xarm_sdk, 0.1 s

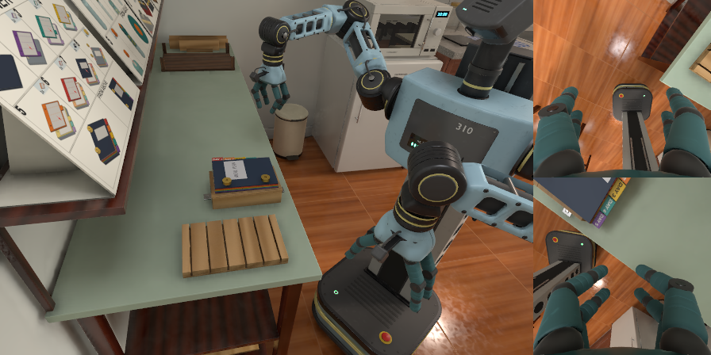R 262 -479 996, 0 0 -100, 17 -98 0, 35, tips 18 -26 131, 19 26 131, -19 25 131, -19 -25 131. L 500 114 982, 0 0 -100, 0 -100 0, 112, tips 19 66 131, 19 -66 131, -19 -66 131, -19 66 131. Base. Camera 900 214 1449, -53 -57 -62, -76 65 6
right.set_servo_cartesian([262.3, -478.7, 996.4, 179.9, 0.2, 10.1])
right.set_gripper_position(270)
right.move_thumb(18.5, -26.0, 130.8)
right.move_index(18.6, 25.7, 131.2)
right.move_middle(-18.6, 25.2, 130.8)
right.move_ring(-18.6, -25.5, 130.8)
left.set_servo_cartesian([500.4, 113.7, 981.8, -179.9, 0.1, 0.0])
left.set_gripper_position(850)
left.move_thumb(18.6, 66.1, 131.0)
left.move_index(18.6, -66.1, 131.0)
left.move_middle(-18.6, -66.1, 131.0)
left.move_ring(-18.6, 66.2, 131.0)
base.move(0.0, 0.0, 0.0)

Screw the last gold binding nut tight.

finish()
